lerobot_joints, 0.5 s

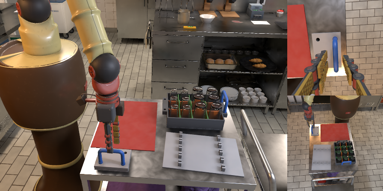R joints 54 24 37 86 0 33 -48, 369 -457 116, 0 0 -100, -11 -99 0, 34. Torso joints 415. Base. Camera 461 -1072 699, 2 84 -54, 100 -2 0
{"j1.pos": 53.7, "j2.pos": 24.0, "j3.pos": 37.3, "j4.pos": 86.0, "j5.pos": 0.4, "j6.pos": 32.7, "j7.pos": -47.7, "grip.pos": 25, "t1.pos": 415.1, "forward.pos": 0.0, "left.pos": 0.0, "turn_left.pos": 0.0}

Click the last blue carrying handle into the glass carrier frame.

{"j1.pos": 53.6, "j2.pos": 25.9, "j3.pos": 38.1, "j4.pos": 85.1, "j5.pos": -0.3, "j6.pos": 30.6, "j7.pos": -47.3, "grip.pos": 0, "t1.pos": 415.1, "forward.pos": 0.0, "left.pos": 0.0, "turn_left.pos": 0.0}
